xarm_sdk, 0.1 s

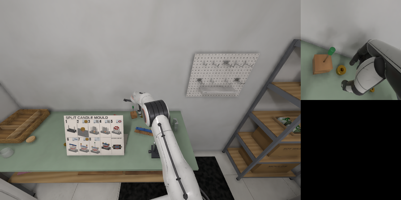R 867 16 84, -1 0 -100, 87 -49 -1, 36, tips 22 27 177, 21 106 178, 9 62 105, -14 57 94, -30 56 85. Base. Head -13 37. Camera 9 137 856, 79 -19 -59, -23 -97 0
arm.set_servo_cartesian([866.7, 16.4, 84.0, -179.4, 0.4, 60.7])
arm.set_gripper_position(225)
arm.move_thumb(21.6, 26.6, 176.5)
arm.move_index(21.3, 106.0, 177.9)
arm.move_middle(8.7, 61.9, 104.9)
arm.move_ring(-13.8, 57.0, 93.8)
arm.move_little(-30.3, 55.6, 84.8)
base.move(0.0, 0.0, 0.0)
head.move(-13.4, 36.7)

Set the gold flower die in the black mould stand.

arm.set_servo_cartesian([869.8, 16.7, 82.7, -180.0, 0.1, 60.6])
arm.set_gripper_position(227)
arm.move_thumb(21.6, 26.3, 176.6)
arm.move_index(21.4, 106.0, 178.0)
arm.move_middle(9.1, 61.9, 105.2)
arm.move_ring(-14.3, 56.9, 93.8)
arm.move_little(-29.6, 55.5, 84.9)
base.move(-0.2, 0.0, 0.0)
